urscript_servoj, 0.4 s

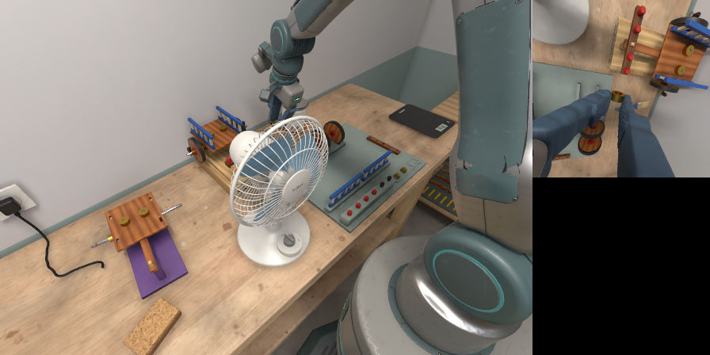R joints 20 22 108 3 33 80, 573 -188 236, 28 -7 -96, 93 -21 29, 17. Torso joints 273. Base. Camera 135 322 658, 49 -52 -70, -75 -66 -4
servoj([0.3482, 0.3813, 1.8839, 0.0603, 0.5809, 1.4011])
rq_move(206)
set_torso([0.273])
set_base([0.000, 0.000, 0.0000])

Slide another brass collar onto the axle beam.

servoj([0.1282, 0.4661, 1.7361, -0.0573, 0.6446, 1.7173])
rq_move(218)
set_base([0.000, 0.000, -0.0003])
